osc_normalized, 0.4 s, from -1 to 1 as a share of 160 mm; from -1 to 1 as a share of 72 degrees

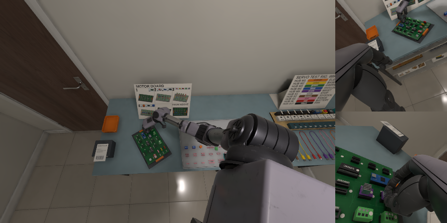R 475 -302 43, 8 17 -98, 75 64 17, 0, tips 15 41 123, 22 61 126, 5 46 121, -12 43 55, -28 40 51. L 346 279 369, -23 8 -97, -55 81 20, 96, tips 15 12 123, 26 -105 124, 5 -106 125, -16 -106 122, -40 -102 103. Base. Head -64 60. Camera 189 -60 936, 22 -45 -87, -90 -44 0

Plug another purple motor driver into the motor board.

[0.002, 0.004, 0.072, 0.000, 0.000, 0.000, 1.00, -0.004, -0.043, 0.033, 0.007, 0.019, 0.015, 0.000, 0.022, 0.020, 0.000, 0.000, 0.000, 0.000, 0.000, 0.000, 0.000, 0.000, 0.000, 0.000, 0.000, 0.000, -1.00, 0.000, 0.000, 0.000, 0.000, 0.000, 0.000, 0.000, 0.000, 0.000, 0.000, 0.000, 0.000, 0.000, 0.000, 0.000, 0.000, 0.000, 0.000, 0.000, 0.000]
